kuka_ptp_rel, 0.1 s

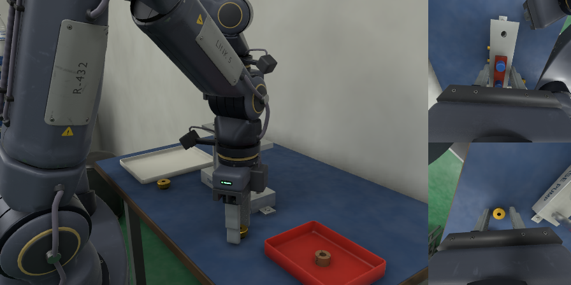R joints -18 18 -1 121 -25 49 -104, 356 -143 16, 0 0 -100, 66 75 0, 44. L joints -57 32 -30 90 -2 71 -47, 413 7 128, 0 0 -100, -98 -22 0, 43. Torso joints 380. Base. Camera 130 -674 367, 31 89 -33, 94 -34 -3

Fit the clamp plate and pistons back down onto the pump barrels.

L: PTP_REL {A1 0.08, A2 0.09, A3 0.04, A4 0.30, A5 0.01, A6 -0.40, A7 -0.01}
L: GRIP(25.1)
